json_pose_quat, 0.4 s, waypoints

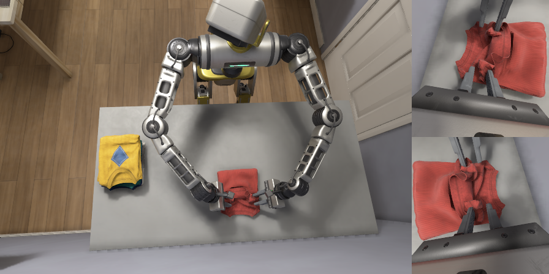R 606 -59 845, 22 56 -80, 97 -3 25, 28. L 610 68 847, 18 -58 -79, -97 3 -25, 27. Base. Camera 594 -195 1902, -26 6 -96, 8 100 4
{"right": {"position": [0.606, -0.059, 0.845], "rotation": [0.121, -0.652, -0.688, -0.295], "gripper": 0.028}, "left": {"position": [0.610, 0.068, 0.847], "rotation": [0.132, 0.632, -0.705, 0.293], "gripper": 0.027}, "base": [0.000, 0.000, 0.000]}

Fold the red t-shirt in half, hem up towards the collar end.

{"right": {"position": [0.618, -0.059, 0.844], "rotation": [0.103, -0.644, -0.691, -0.312]}, "left": {"position": [0.621, 0.067, 0.845], "rotation": [0.114, 0.626, -0.706, 0.311]}}
